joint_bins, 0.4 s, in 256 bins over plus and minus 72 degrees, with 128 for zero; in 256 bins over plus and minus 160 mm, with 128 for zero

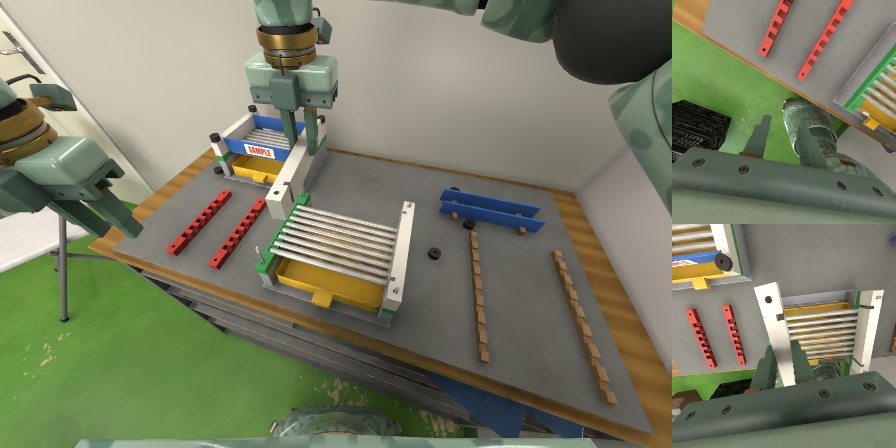R joints 130 -4 -103 63 155 -110 111, 524 55 252, 3 -1 -100, -19 -98 1, 21. L joints 139 71 -105 129 153 -121 99, 374 301 219, 1 0 -100, -2 -100 0, 36. Torso joints 246. Base. Head 0 50. Camera 183 0 455, 64 0 -77, 0 -100 0

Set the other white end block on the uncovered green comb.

113 120 138 125 114 128 147 27 128 128 128 128 128 128 128 83 128 128 128 128 128 128
